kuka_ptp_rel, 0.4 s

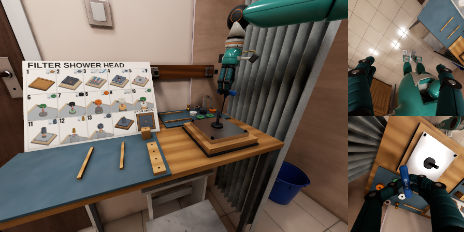R joints -25 91 38 96 95 -90 -88, 311 -591 158, 2 1 -100, 3 100 2, 10, tips 0 -14 145, 12 13 146, -12 15 146. L joints 122 78 -66 115 -53 101 -16, 342 184 389, 0 -7 -100, 4 -100 7, 126, tips 0 75 145, 12 -74 147, -12 -74 147. Torso joints 464. Base. Head -52 22. Camera 165 -73 250, 58 -73 -37, -78 -62 0

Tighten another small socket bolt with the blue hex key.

R: PTP_REL {A1 0.36, A2 0.43, A3 -0.86, A4 -0.79, A5 0.23, A6 0.50, A7 -0.50}
R: GRIP(0.0)
